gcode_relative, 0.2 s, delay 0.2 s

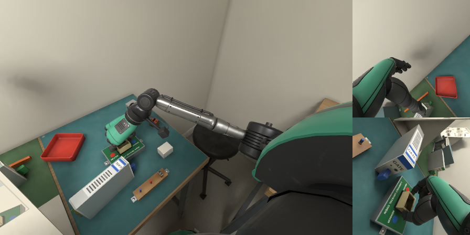R 466 -56 54, 36 6 -93, -20 98 -2, 27, tips 15 17 124, 15 73 125, 6 45 63, -10 42 56, -22 42 51. L 560 172 334, 0 0 -100, -100 0 0, 96, tips 15 12 123, 21 -106 124, 4 -106 125, -13 -107 122, -28 -104 102. Base. Camera 95 -43 526, 59 -38 -71, -52 -85 3

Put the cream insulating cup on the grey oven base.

T1 G91 G1 X0.4 Y0.1 Z0.5 A0.0 B0.0 C0.0 S11.6
